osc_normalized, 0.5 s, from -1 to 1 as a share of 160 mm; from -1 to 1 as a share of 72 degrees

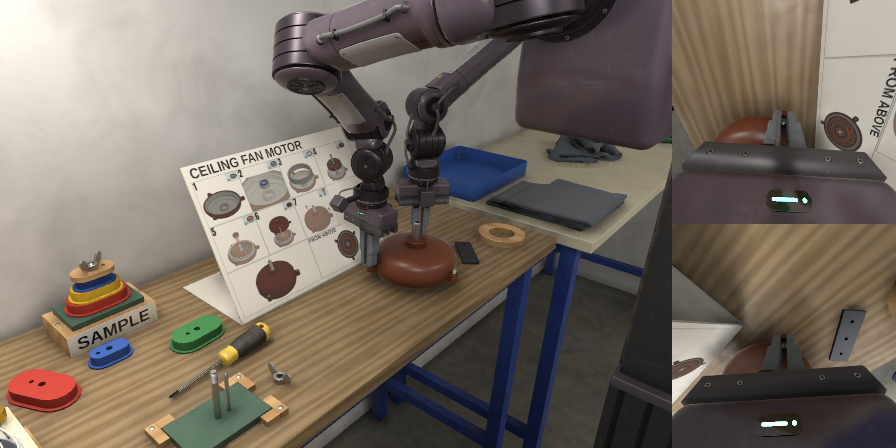R 446 -146 53, 0 0 -100, -61 -79 0, 8. L 438 33 53, 0 0 -100, 99 -13 0, 8. Base. Camera -215 796 577, 64 -65 -41, -71 -70 1

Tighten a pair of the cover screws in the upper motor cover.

[-0.023, -0.019, -0.001, -0.002, 0.002, -0.596, 0.59, 0.022, -0.015, -0.002, 0.003, -0.003, -0.595, 0.59, 0.000, 0.000, 0.000]
